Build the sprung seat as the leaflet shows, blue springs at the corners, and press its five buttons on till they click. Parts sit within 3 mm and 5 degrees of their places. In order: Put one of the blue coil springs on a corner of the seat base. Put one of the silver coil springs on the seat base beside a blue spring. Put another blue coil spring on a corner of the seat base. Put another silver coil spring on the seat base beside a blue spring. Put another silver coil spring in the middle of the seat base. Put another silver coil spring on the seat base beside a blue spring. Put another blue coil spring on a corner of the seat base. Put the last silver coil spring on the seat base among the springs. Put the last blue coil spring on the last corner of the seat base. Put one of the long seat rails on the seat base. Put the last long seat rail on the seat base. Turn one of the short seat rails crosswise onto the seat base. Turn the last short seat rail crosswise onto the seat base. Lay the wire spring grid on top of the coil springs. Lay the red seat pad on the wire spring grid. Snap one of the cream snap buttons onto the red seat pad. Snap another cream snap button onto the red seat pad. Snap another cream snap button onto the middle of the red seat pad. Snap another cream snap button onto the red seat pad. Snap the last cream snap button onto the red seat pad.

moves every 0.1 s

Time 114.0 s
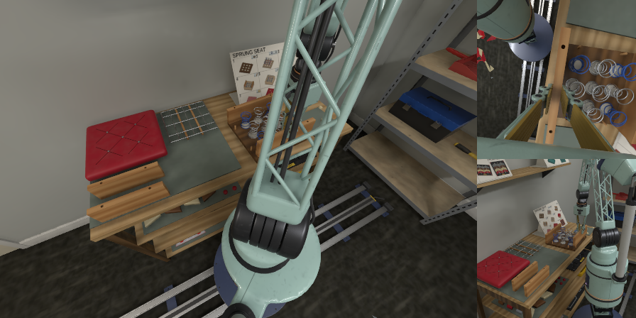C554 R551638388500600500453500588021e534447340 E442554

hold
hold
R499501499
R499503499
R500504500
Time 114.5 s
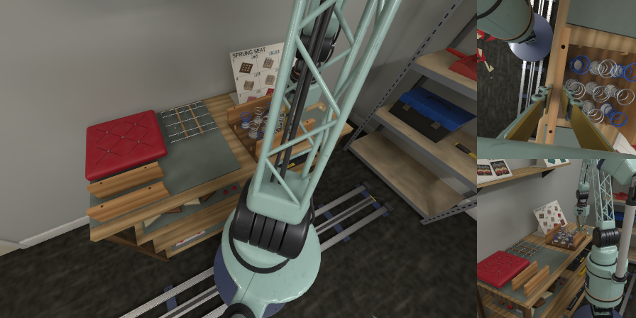C554 R551639388500600500453500588021e534448340 E442554

R500504500
R500504500
R500504500
R500504499
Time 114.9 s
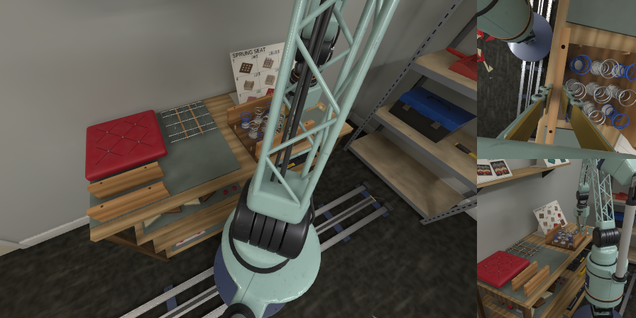C554 R551641388500600500453500588021e535449343 E442554

R500505500
R500504500
R500504500
R500504500
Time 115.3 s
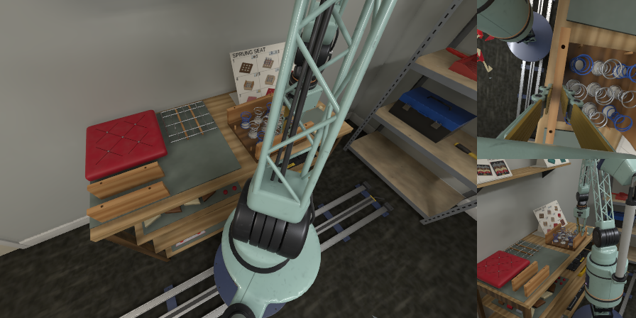C554 R551643387500600500453500588021e536450345 E442554

R500504500
R500504500
R500504500
R500503500
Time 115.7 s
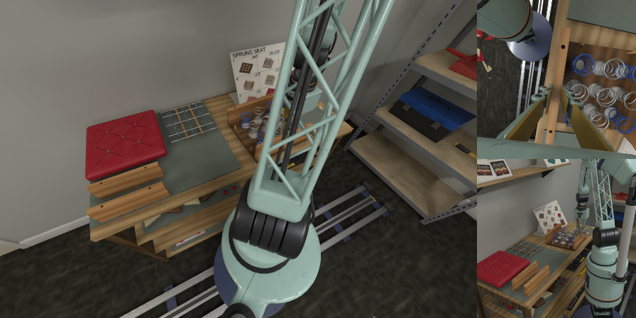C554 R551646388500600500453500588021e537451348 E442554

R500502500
R500501500
hold
hold
